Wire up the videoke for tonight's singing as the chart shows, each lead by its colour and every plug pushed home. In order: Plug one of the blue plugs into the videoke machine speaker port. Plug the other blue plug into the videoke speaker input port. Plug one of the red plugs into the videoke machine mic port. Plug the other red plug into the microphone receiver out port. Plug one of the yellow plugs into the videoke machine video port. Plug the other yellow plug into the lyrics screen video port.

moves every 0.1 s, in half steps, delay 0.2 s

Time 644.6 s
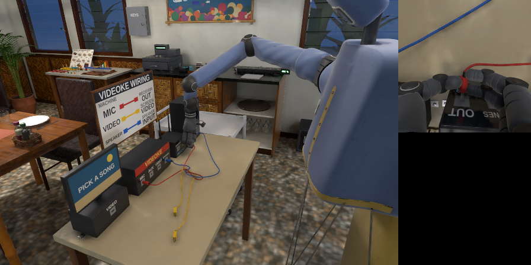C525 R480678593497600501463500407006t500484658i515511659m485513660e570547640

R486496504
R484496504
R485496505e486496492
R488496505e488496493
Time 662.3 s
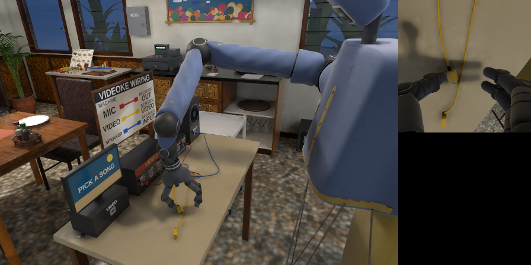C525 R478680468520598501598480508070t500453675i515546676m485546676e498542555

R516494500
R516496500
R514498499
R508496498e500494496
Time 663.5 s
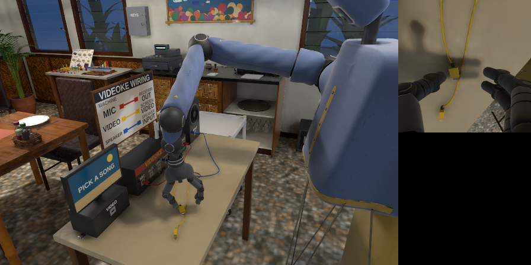C525 R475677468511599499598489517070t500453675i515546676m485546676e500538558

R468504502494486518500
R481502501497492512500
R496498500499498506500
hold
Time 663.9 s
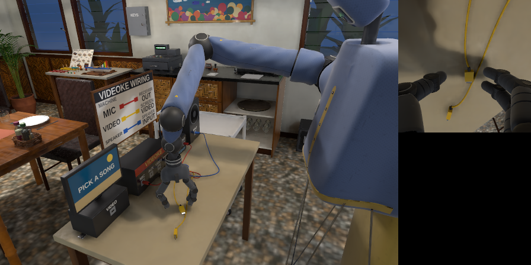C525 R469678469502600497597499525070t500453675i515546676m485546676e501538560

R502498497
hold
hold
R500484496500496504500t500493502i500507502m500507502
R498474492499494509500
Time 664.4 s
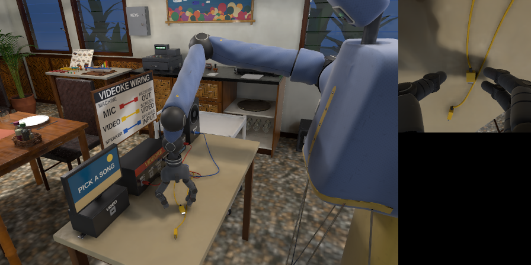C525 R469678469501600496597500525070t500453675i515546676m485546676e501538561

R494482487500492512500t500495501
R491502483500492512500i500502500m500502500
R492518486500492512500e494510487
R495526493501494510500e494512490
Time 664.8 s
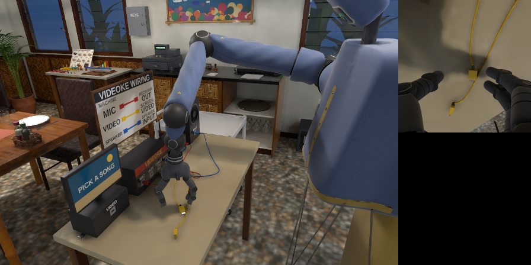C525 R468675467494600496595507529083t500446677i515552678m485552678e501536560

R499526495500496507500
R498520496
R490508494
R478502490
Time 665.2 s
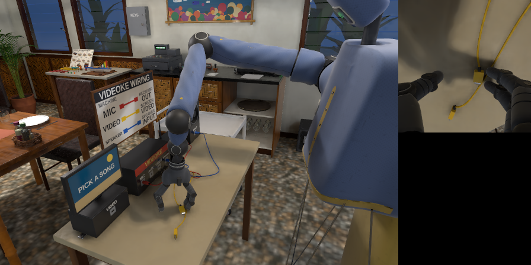C525 R467681465489599496594512533084t500446677i515552678m485553678e500538558

R470498487
R474498489
R497498498500506493500
R523496509500510488500m500498500
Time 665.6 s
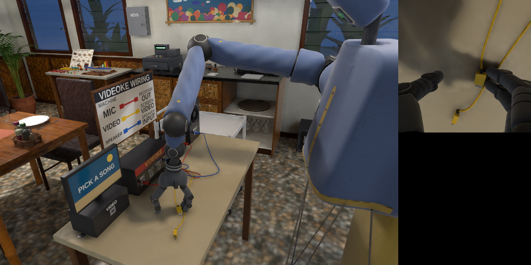C525 R461682464489599496594512533085t500446677i515553678m485554678e499539555

R536496514500512484500
R537496512500510484500
R522496506501506491500
R509498501
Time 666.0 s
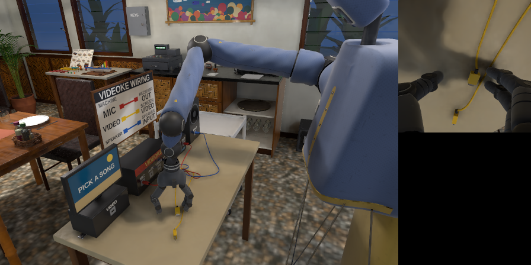C525 R466681466498600496596503526084t500446677i515553678m485553678e500541558

hold
R501498498501500498500
hold
R501498498
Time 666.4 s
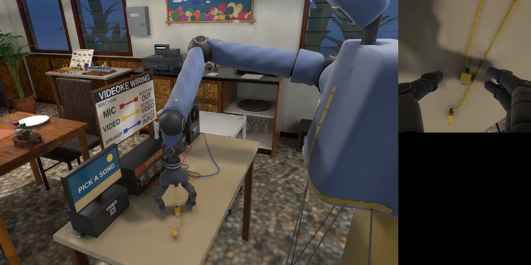C525 R468681467500600496597501525084t500446677i515553678m485553678e500541558

R503496499t500504500i500496500m500496500
R506482501502504497500t500505500i500495500m500495500
R510468506502506492500t500505500i500495500m500495500
R518466513504508489500t500501500i500499500m500499500e505476503
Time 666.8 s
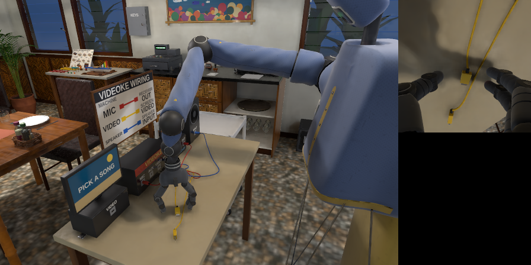C525 R468681467501600497597500525080t500448677i515551678m485551678e500540558

R525472521504508489500t500506500i500495500m500495500e507482509
R530482524504508489500t500502499i500498499m500498499
R531494525504508489500t500507499i500494499m500494499
R531502525504508489500t500499499i500500499m500500499
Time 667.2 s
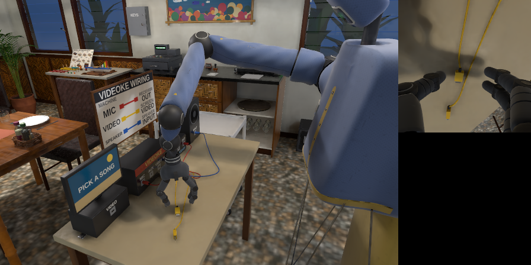C525 R473675471508600499598492519071t500453677i515546678m485546678e502536561

R531510525504508489500
R528520523504508489500
R522526518504506489500
R515526511502504492500
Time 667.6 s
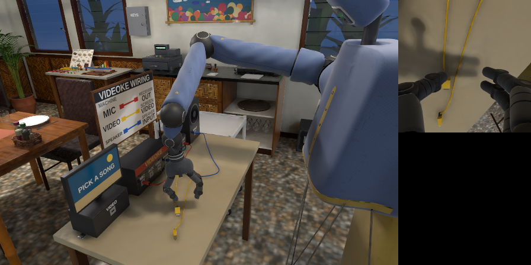C525 R479676477516599501598484512069t500454676i515545677m485545677e502539564

R510522503
R516514493
R522504485
R526500483
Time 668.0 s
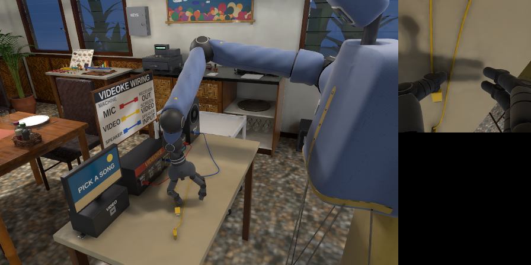C525 R482682479521598501597479510070t500453676i515546677m485546677e502543564

R525498482e496500491
R522498478
R517500475
R514500476
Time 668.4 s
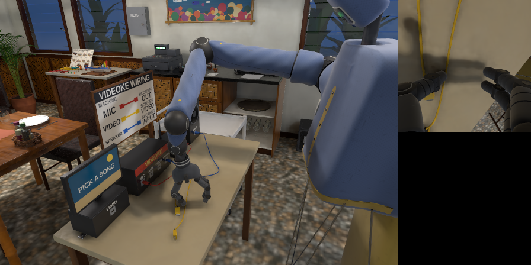C525 R488682475520598502597480510070t500453676i515546677m485546677e501542563

R513496478
R508488486
R500476496
R497466501
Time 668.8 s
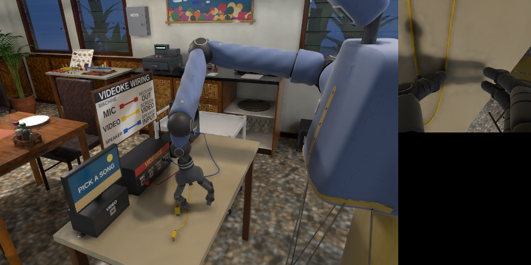C525 R490682471520598502597479510070t500453676i515546677m485546677e500543560

R498464499
R483478493500500504500
R464494486498500511500
R455502483496500514500
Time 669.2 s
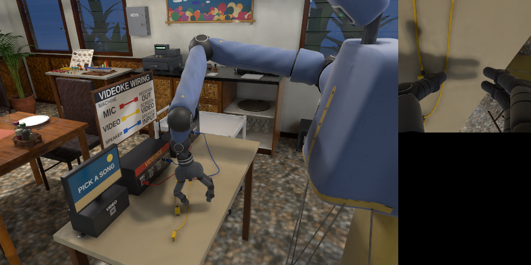C525 R489675471520598501597480510070t500453676i515546677m485546677e501539561

R454504484496500514500e499500495
R454502484496500514500
R455502483495500516500
R456502484495500516500
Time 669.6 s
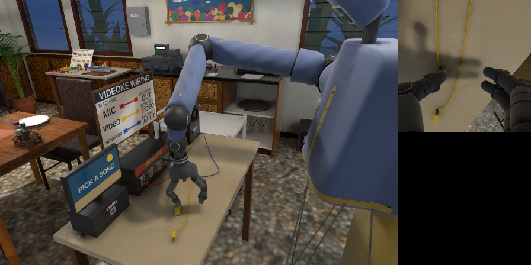C525 R478676468510600499599490510070t500453676i515546677m485546677e500539559

R459502487496502514500
R473500491
R491498495500500504500
hold
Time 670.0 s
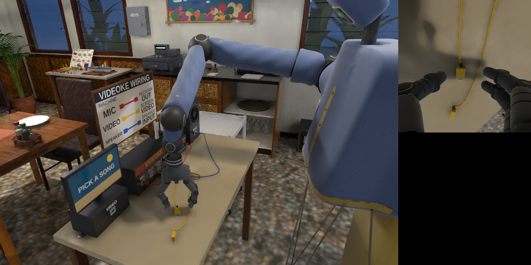C525 R469677465501600496600499510070t500453676i515546677m485546677e500540559

hold
R503498506502500501500t500506492i500492487m500492487
R504498514504498500500t500511486i500488483m500488483
R503498511t500511485i500489486m500489486
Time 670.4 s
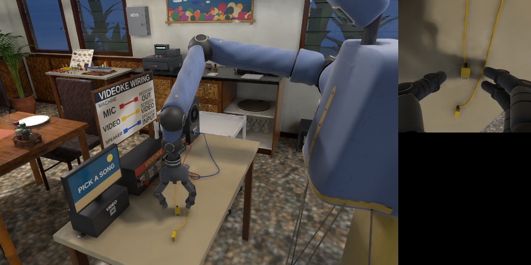C525 R469677466500600497600500510066t500455674i515543674m485543674e500539559

Rt500509490i500490494m500490494
Ri500497498m500497498
R501500498i500494499m500494499
R501506498t500502500
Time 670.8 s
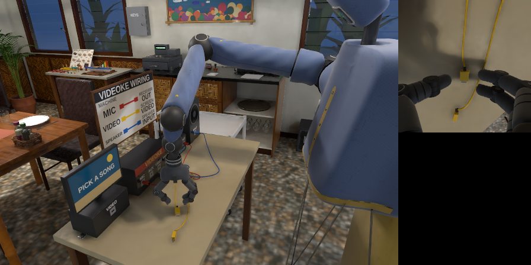C525 R469677468500600498599500511039t500468659i515530661m485530660e500539559

R502514497t500494504i500499500m500499500
R502518497t500503499i500495499m500495499
R501518498t500503499i500499500m500499500
R501516498t500508496i500496499m500496499
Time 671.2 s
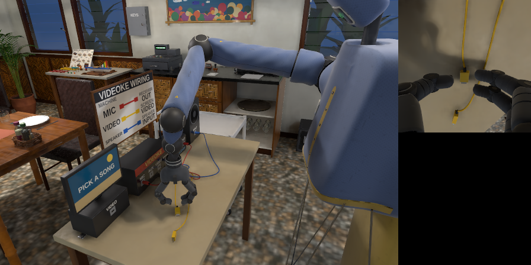C525 R469680467500600498599500511037t500467660i515526660m485526660e500541559

R501516498t500503500i500501501m500501501e497514498
R501516498e498508496
R501518498
R501518498i500501500
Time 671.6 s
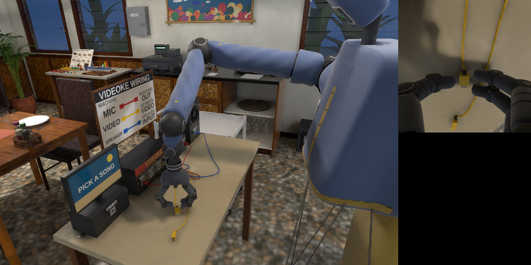C525 R469684467500600498599500511030t500473658i515525660m485525660e499543558

R501516498m500501500
R504516498
R504516498
R502510497
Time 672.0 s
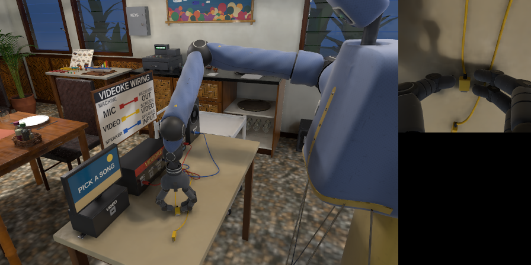C525 R469688468500600498599500511031t500472659i515526660m485526660e499546557

hold
hold
Rt500505500i500496501m500495500
hold
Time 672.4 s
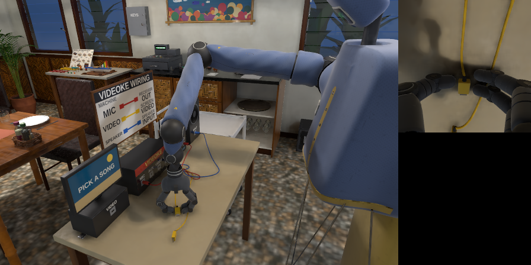C525 R469689468500600498599500511030t500473658i515525659m485526660e499547557

hold
Rt500503501i500496501m500495501
Ri500496501
Rt500503500i500496500m500495500
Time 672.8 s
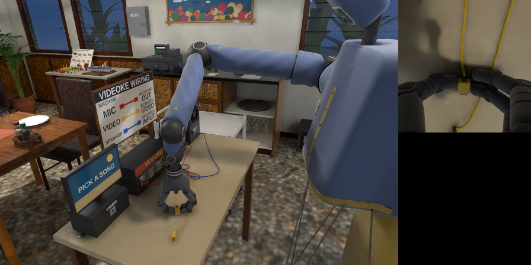C525 R469689467500600498599500511021t500478658i515521659m485521660e498547557

Rt500498500i500495500m500500499
Ri500495500m500501500
hold
R501502498i500496501
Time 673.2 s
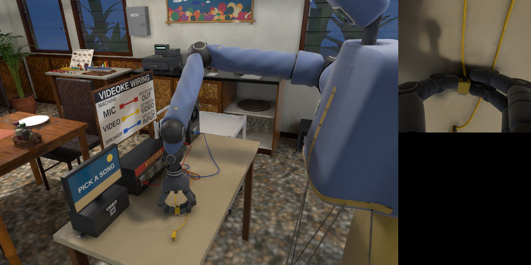C525 R469689467500600498599500511017t500478658i515516659m485519660e499547557

Ri500496501
Ri500496501
Ri500496501
Ri500496501
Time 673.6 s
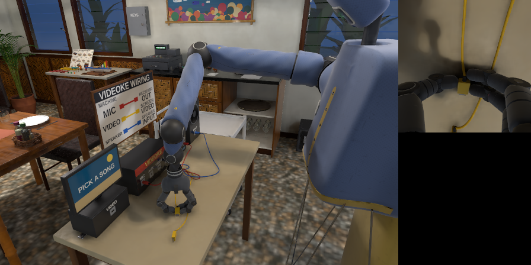C525 R469689467500600498599500511016t500477658i515511659m485519660e499547557

Rt500501500i500501500
Rt500504499i500500499m500498499
Rt500507498i500497499m500496499
Rt500509497i500495498m500494498
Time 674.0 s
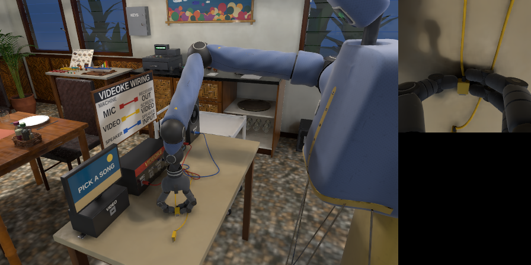C525 R469689467500600498599500511015t500478658i515510659m485519660e499547557

R501498498
R501490498m500494498
R501480498i500494498
R502470497t500507497
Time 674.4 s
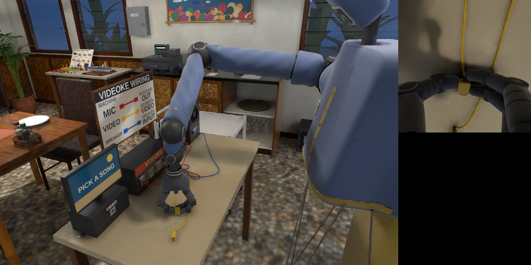C525 R469689468500600498599500511012t500480658i515510659m485518660e499546557

R504464498
R503458499
R500464500
hold
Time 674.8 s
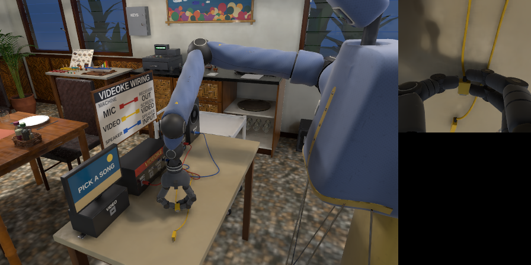C525 R469681468500600498599500511012t500480658i515510659m485518660e500542559

hold
hold
hold
R501478503500510500500
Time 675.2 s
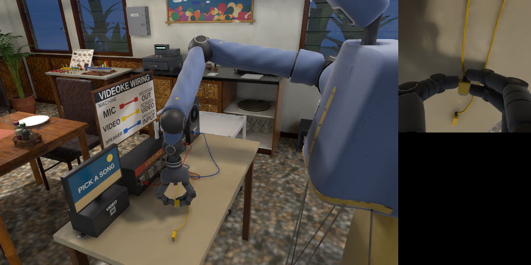C525 R469680468500600498599500511012t500480658i515510659m485518660e500541559

R500460512501524503500
R497458529497540512500e520478544
R497466540494550522500e527488565
R499476546489552535500e535502583
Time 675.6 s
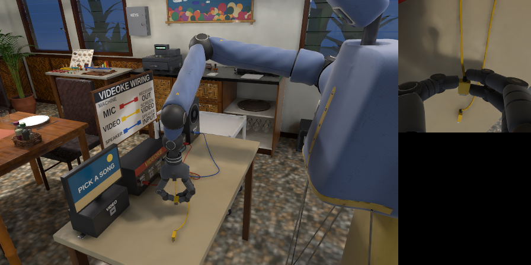C525 R468673472494600497599506489012t500480658i515510660m485518660e503537564

R499488546484546544500
R501494547479542548500
R501496547476542549500
R500498551474544545500
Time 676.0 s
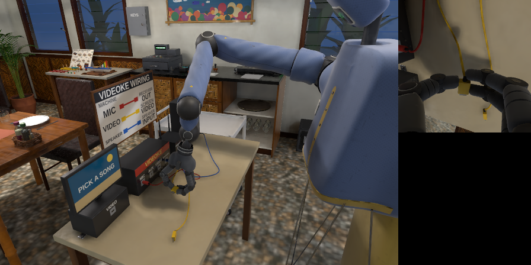C525 R467670481466594493586528458012t500480658i515510659m485518660e511539582

R501500558471546538500e547556586
R498502566470550524500
R497502572469554510500
R495504571471554494500
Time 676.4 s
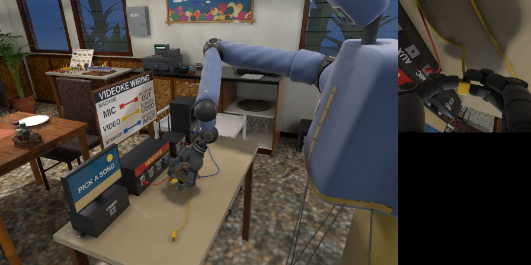C525 R466670494440580492557535425012t500480658i515510659m485518660e520549599

R496504567474554480500e527496532
R494504561481552468500
R493504556486550461500
R492506553488552458500
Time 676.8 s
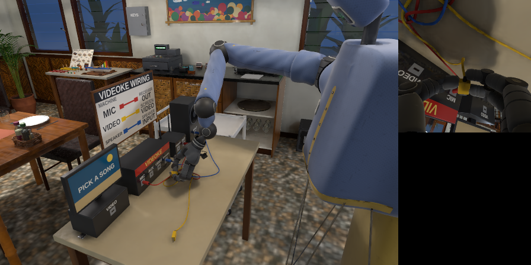C525 R465672511451587500520512403012t500480658i515510659m485518660e526550607

R489508554488554461500
R485514554488558472500e498504499
R479520552490558485500
R470522543493544496500
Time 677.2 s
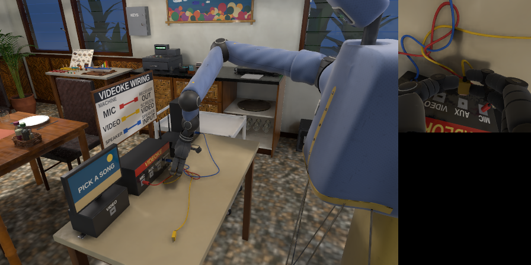C525 R462675523474596506481501402011t500480658i515510659m485518660e527549607

R466520531496526500500
R477512516499512502500
hold
hold
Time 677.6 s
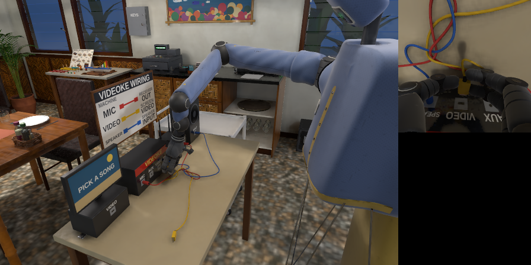C525 R457679529477597507464498407011t500480658i515510659m485518660e527553608

hold
hold
hold
R493498500
R484498504501502498500
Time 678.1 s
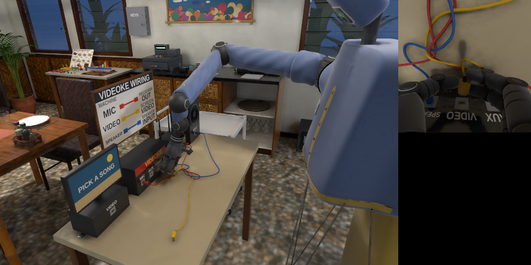C525 R457679529476597507464498407011t500480658i515510659m485518660e527553608

R481498505502502497500
R484498504
R486496504504500498500
R488496505
